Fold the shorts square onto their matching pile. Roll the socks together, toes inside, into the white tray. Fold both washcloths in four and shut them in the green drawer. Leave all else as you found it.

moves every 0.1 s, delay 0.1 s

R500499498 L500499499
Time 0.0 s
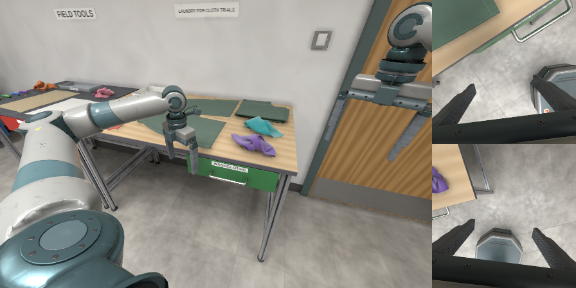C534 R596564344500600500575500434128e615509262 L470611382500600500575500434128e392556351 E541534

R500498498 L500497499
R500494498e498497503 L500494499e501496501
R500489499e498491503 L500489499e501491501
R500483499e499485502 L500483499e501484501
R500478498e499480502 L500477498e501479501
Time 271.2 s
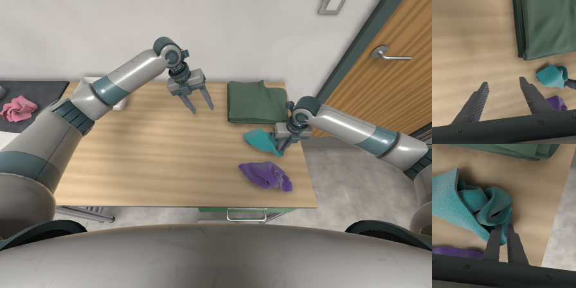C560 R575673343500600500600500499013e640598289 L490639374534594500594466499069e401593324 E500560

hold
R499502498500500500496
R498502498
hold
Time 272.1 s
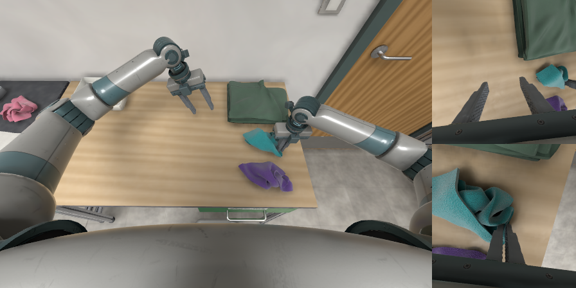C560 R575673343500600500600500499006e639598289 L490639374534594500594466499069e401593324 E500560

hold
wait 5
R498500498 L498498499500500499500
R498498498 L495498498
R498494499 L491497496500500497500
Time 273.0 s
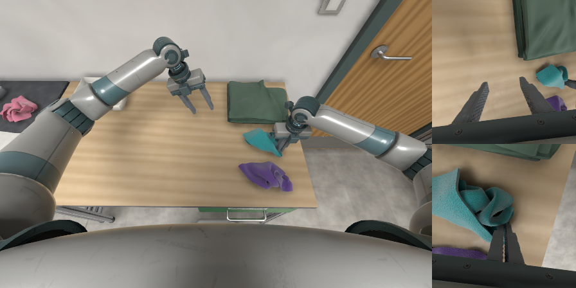C560 R574672343500600500600500499005e639598289 L489639374534594500594466499069e400593323 E500560

R499490499 L487496494500500496500
R499485499 L482495493500500494500
R500481499 L479495492500500493497
R500478499 L475494491500500492500
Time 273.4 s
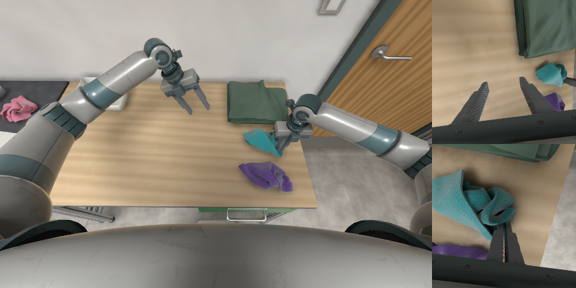C560 R574668343500600500600500499005e640596289 L484638372540592500592460499066e393594319 E500560

R500477499 L473493489500500492500
R499475499 L470493488500500491500
R500474500 L468492488500500490500
R499473500 L467492487500500489500
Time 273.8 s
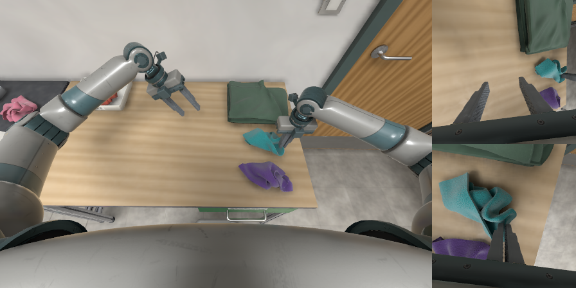C560 R574660343500600500600500499005e641593290 L475636369549587500587451499066e382595310 E500560

R500473500 L466492487500500489497
R498471499 L466491487500500489500
R497468500e500486511 L466491487500500489500
R495464500501500500500 L466491487500500489500
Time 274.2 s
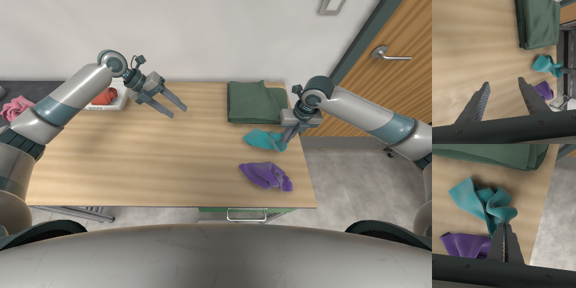C560 R574651343500600500600500499005e642590293 L463633365560580500580440499063e370595299 E500560

R493460501 L467492488500500489500
R489456501501500500500 L468492488500500490500
R487453501501500499500e494479522 L471492489500500491497
R484451501502500499500e495468526 L473493489500500492500
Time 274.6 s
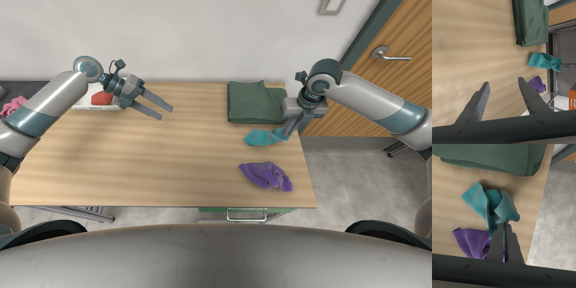C560 R571636344500600502600500499005e641584298 L452631361569572500572431499060e362593289 E500560

R483449502502500500500e495458528 L476494490499501492500
R481449502502500500500e495453528 L479495491499501493500
R480449502502500500500e493452527 L483495493500500494500
R479451502502500500500e489455526 L488496494500500496500
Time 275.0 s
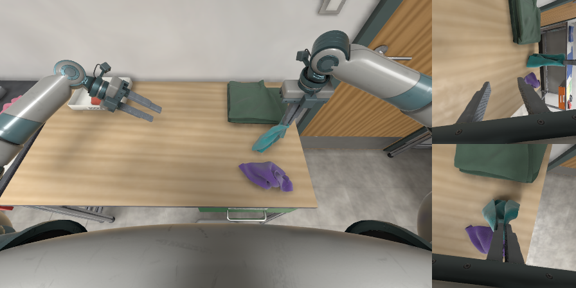C560 R564619345500600505600500499005e640569307 L445629358575566499566425499060e357592282 E500560

R478453501502500500500e488456524 L492497496
R478456501503500500500e486460522 L496498497500500499500
R477460502e485459521
R475463502503500501500e482466520
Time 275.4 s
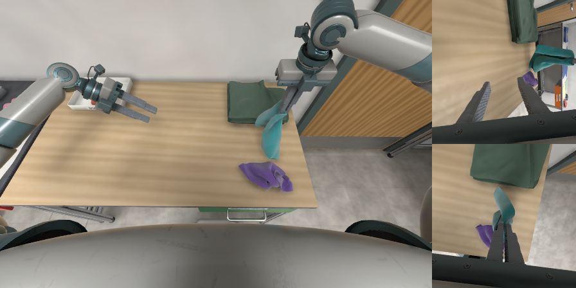C560 R557604346501600508600499499005e635554315 L442629357576564499564424499060e356592280 E500560

R471466502503500501500e478468521
R466466503504500500500e473464522 Le502500503
R461467504505500500500e466463525
R456467504505500500500 L500500499
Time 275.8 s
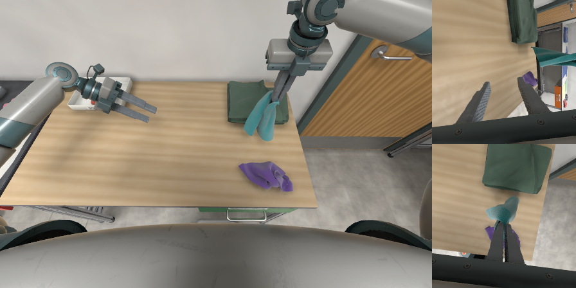C560 R545593348501599512600500499005e627542323 L442628357576565499565424499060e356592280 E500560

R452467504506500501500e459465524
R451469504506500501500e455462522
R451470504506500500500e455463520
R453472503505500500500
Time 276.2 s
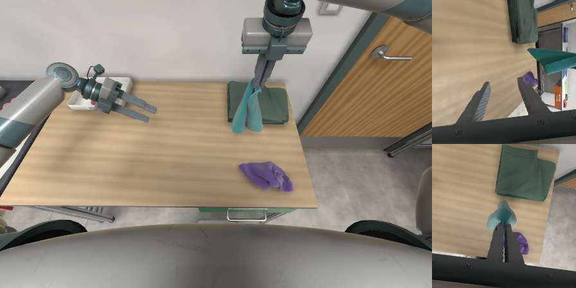C560 R529582350501598519600500499005e612529331 L442629357576564499564424499060e356592280 E500560

R456475503505500500500
R461479503505500501500
R467482502505500501500
R475486501
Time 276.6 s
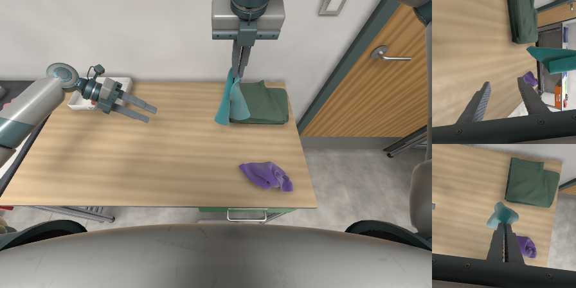C560 R515575351501597524600500499005e598522335 L442629357576564499564424499060e357592280 E500560

R483490500
R491494500
R497497499501500500500
hold
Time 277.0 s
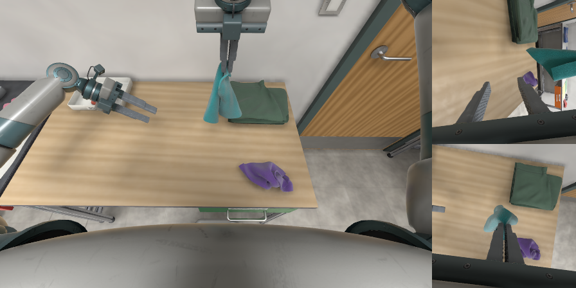C560 R510572351500597525600500499005e594520337 L443629357576564499564424499060e357592280 E500560

hold
hold
hold
R502500499 L502499499
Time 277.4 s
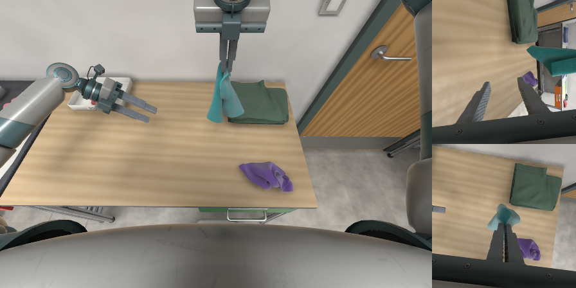C560 R510572351500597526600500499005e593520337 L443629357576564499564424499060e357592280 E500560

R503500499
hold
hold
hold
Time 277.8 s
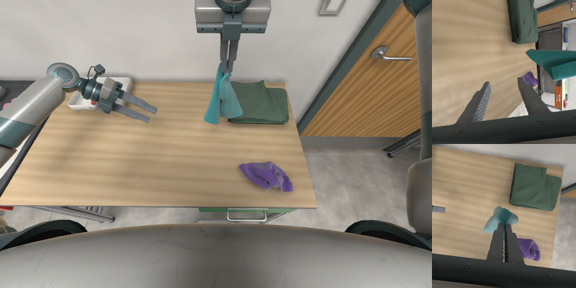C560 R510573352500597526600500499005e594521336 L443629357576564499564424499060e357592280 E500560

R501499498
hold
hold
hold
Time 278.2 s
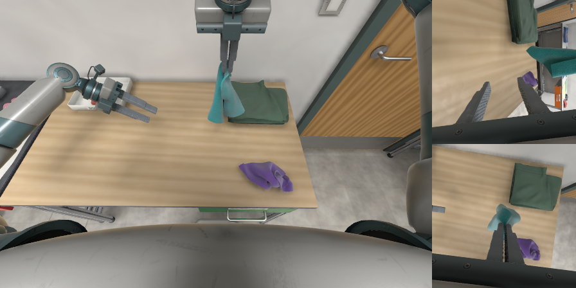C560 R510573351501597526600500499005e594520336 L443629357576564499564424499060e357592280 E500560

hold
hold
hold
hold
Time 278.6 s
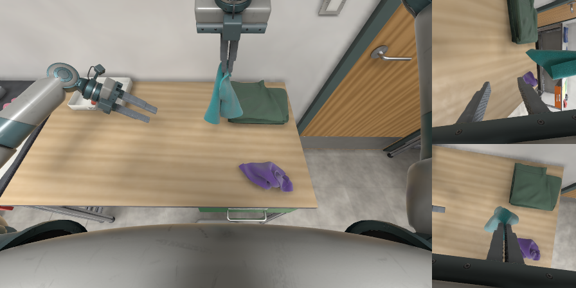C560 R510573351500597526600500499005e594520336 L443629357576564499564424499060e357592280 E500560

hold
hold
hold
hold
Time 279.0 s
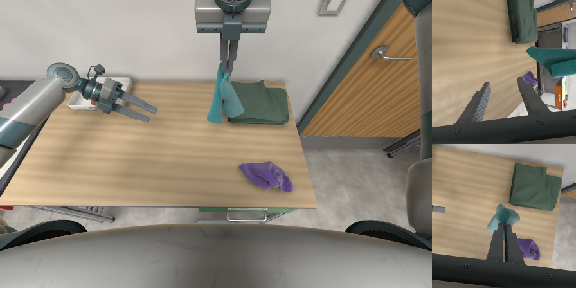C560 R510573351501597526600500499005e594520336 L443629357576564499564424499060e357592280 E500560

hold
hold
hold
hold
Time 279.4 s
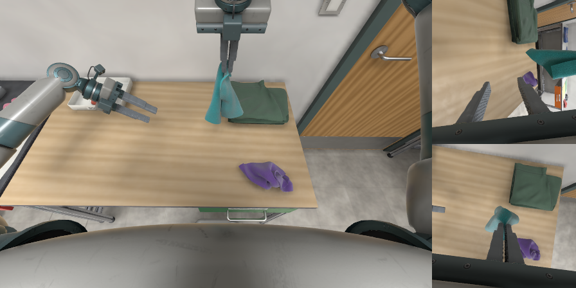C560 R510573351501597526600500499005e594520336 L443629357576564499564424499060e357592280 E500560

hold
hold
hold
hold
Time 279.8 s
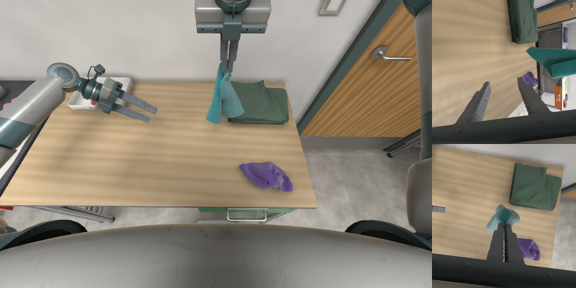C560 R510573351501597526600500499005e594520336 L443629357576564499564424499060e357592280 E500560

hold
hold
hold
hold
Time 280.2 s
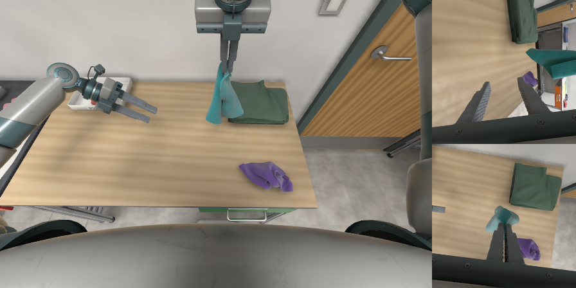C560 R510573351501597526600500499005e594520336 L443629357576564499564424499060e357592280 E500560

hold
hold
hold
hold
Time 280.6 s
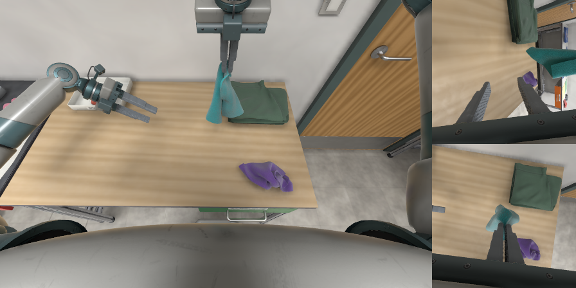C560 R510573351501597526600500499005e594520336 L443629357576564499564424499060e357592280 E500560

hold
hold
hold
hold
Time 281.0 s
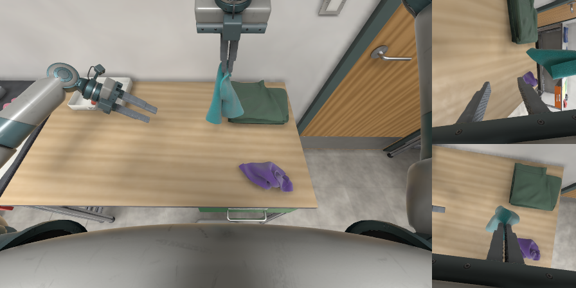C560 R510573351501597526600500499005e594520336 L443629357576564499564424499060e357592280 E500560

hold
hold
hold
hold
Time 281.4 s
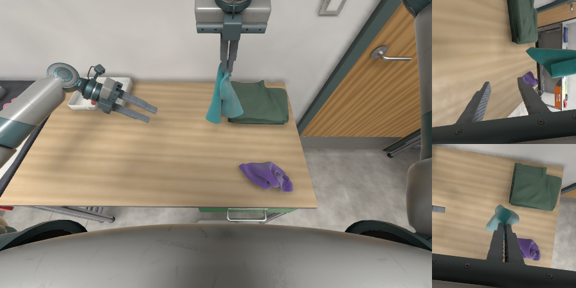C560 R510573351501597526600500499005e594520336 L443629357576564499564424499060e357592280 E500560

hold
hold
hold
hold
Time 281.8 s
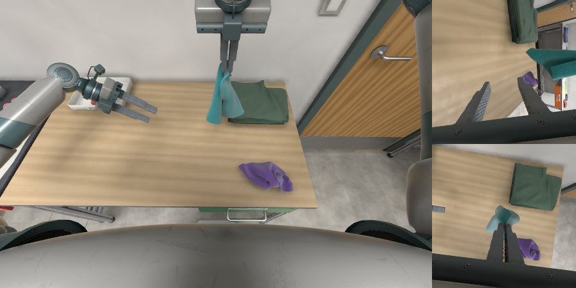C560 R510573351501597526600500499005e594520336 L443629357576564499564424499060e357592280 E500560

hold
hold
hold
hold
R501499499500499500500 L502498498
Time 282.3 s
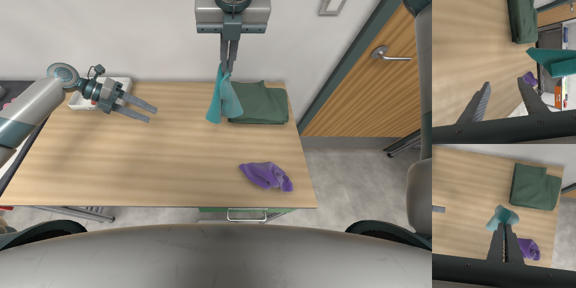C560 R510573351501597526600500499005e594520336 L443629357576564499564424499060e357592280 E500560

R501499499500498500500 L503498498501501499500
R501499499500496500500 L504498497503502499500
R502499499499494500500 L505498497504503498500
R502499499499492499500 L507497496506505498500
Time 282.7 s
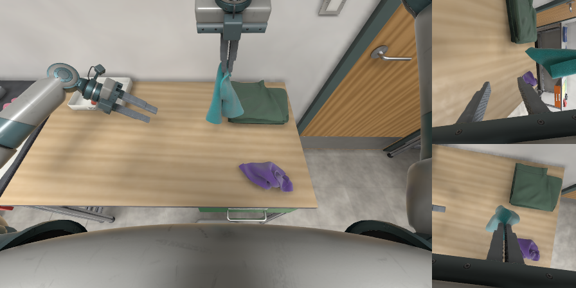C560 R510573351500597526600500502005e594521336 L444628357577564499564423497060e357592280 E500560

R501499499498490499500 L509496496507506497500
R501499499498487499500 L510495495508506497500
R501499500498485499500 L512495494509507496500
R501499500498484499500 L513495493510508496500
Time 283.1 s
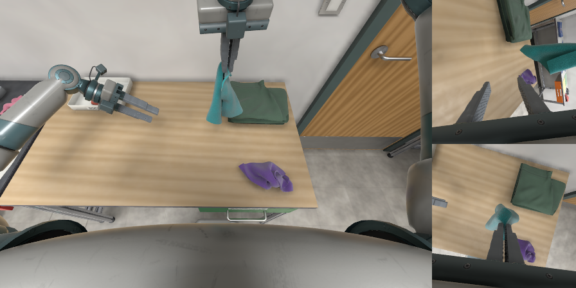C560 R510573352498597523599499514005e596522336 L446627356579561499561422487060e357594279 E500560

R501499500498482499500 L514495493511508495500
R501499499498481499500 L515494493512509495500
R501499499498480500500 L516494492514509494500
R501499500498479500500 L517494491515510494500
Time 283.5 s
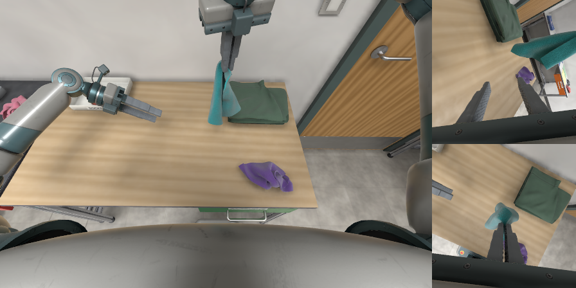C560 R510573352495598520594498535005e597524336 L451626354582557499554421470060e358597278 E500560

R502499500499478500500 L517494491515510494500
R501499500499477500500 L518493491516509494500
R501499500499476500500 L519493491517509493500
R501499500499476501500 L519493490517509493500
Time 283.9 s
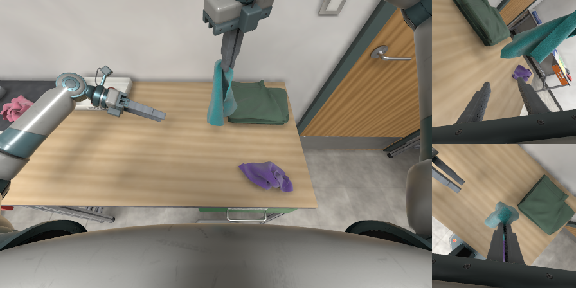C560 R510573352490598515580499561005e599527336 L457624351587550499542426448060e360601276 E500560

R501499500499476501500 L519492491518510493497
R501499500500477501500 L520492490518510493500e508513498
R502500500500477501500e505507499 L520492491519509493500
R501499500500477502500 L519493490519508493500
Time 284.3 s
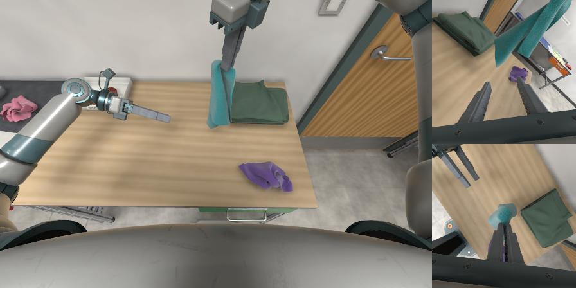C560 R510572353485598511563500578005e601530336 L463622348590543499531435431057e362605274 E500560

R501499500500477502500 L520493490519508493500
R501499500500478502500 L520493490519508493500
R501499500501479502500 L519493491518507493500
R501499500501480503500 L519493491518507493500
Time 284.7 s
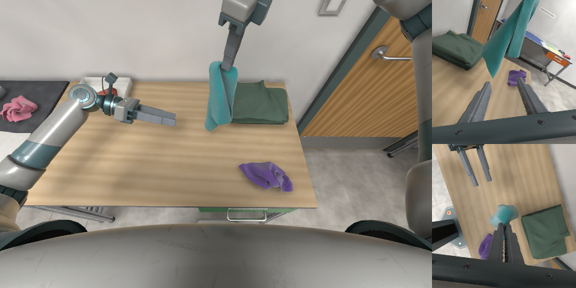C560 R510573353481598506537501593005e603533335 L470620345594535499517452414057e366611272 E500560

R501499499501481503500 L518493491518506493500
R501499499501482503500 L518493491517505494500
R501499499501484502500 L517494491517505494500
R501499500501486502500 L516494492516504494500
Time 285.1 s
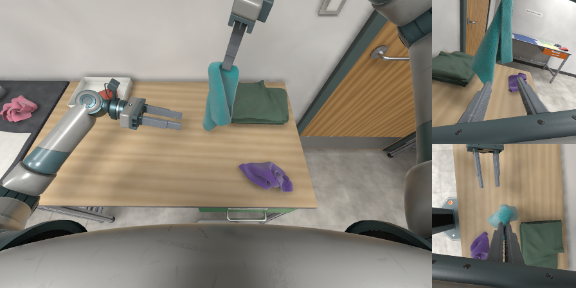C560 R510573354477597503518501598005e604536335 L475618342596529499509467406057e370616270 E500560

R501499500501488502500 L515495492515504494500
R501499500501490502500 L514495493514503495500
R501499499501492501500 L513495494513503496500
L511495494511503496500
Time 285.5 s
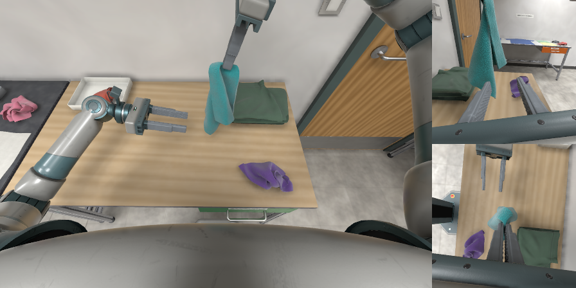C560 R510572354475597501505501600005e605537335 L480616340597523499503485401057e374621268 E500560

R501499498501497500500 L510496494510502497500
L508497495508502497500
L507497496507501498500
L505497497505501498500
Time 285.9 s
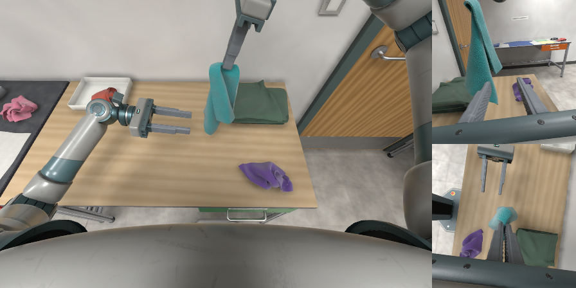C560 R510572354474597501501500600005e605537335 L483615339598519499499497400057e377624267 E500560

L504498497
L503499498502500499500
hold
L501499499
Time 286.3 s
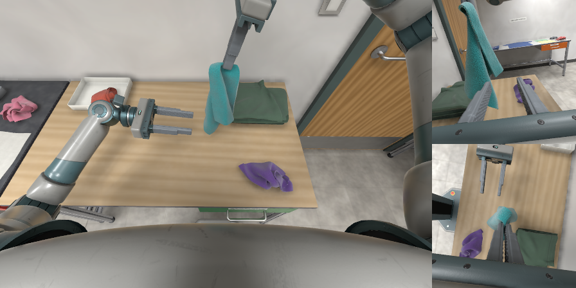C560 R510572354474597501501500600005e605537335 L484615338598517499499500400057e378625267 E500560

hold
hold
hold
hold
